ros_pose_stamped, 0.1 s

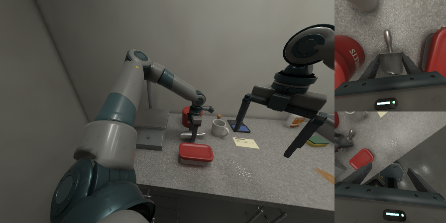R 513 103 269, 0 0 -100, 0 -100 0, 128. L 575 412 29, 0 0 -100, -61 -79 0, 72. Camera 112 74 529, 53 68 -51, 79 -61 0
right_pose: {position: {x: 0.5129, y: 0.1033, z: 0.2691}, orientation: {x: 1.000, y: 0.000, z: -0.001, w: 0.001}}
right_gripper: {position: 0.1280}
left_pose: {position: {x: 0.5746, y: 0.4121, z: 0.0288}, orientation: {x: -0.946, y: 0.323, z: 0.002, w: 0.001}}
left_gripper: {position: 0.0718}

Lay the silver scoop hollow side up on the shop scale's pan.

right_pose: {position: {x: 0.5126, y: 0.1031, z: 0.2692}, orientation: {x: 1.000, y: 0.000, z: 0.000, w: 0.000}}
left_pose: {position: {x: 0.5741, y: 0.4125, z: 0.0712}, orientation: {x: -0.946, y: 0.323, z: 0.002, w: 0.001}}
left_gripper: {position: 0.0621}
